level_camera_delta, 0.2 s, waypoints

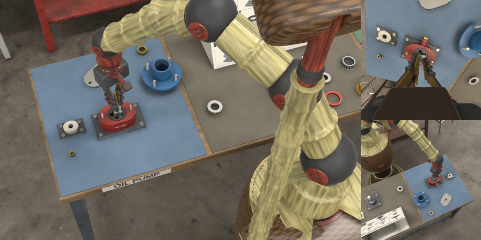R -186 1406 972, 0 100 0, 77 0 64, 10. Camera 1517, 1 84 54, 100 -1 0

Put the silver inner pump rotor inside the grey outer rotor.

R501511500500500500490
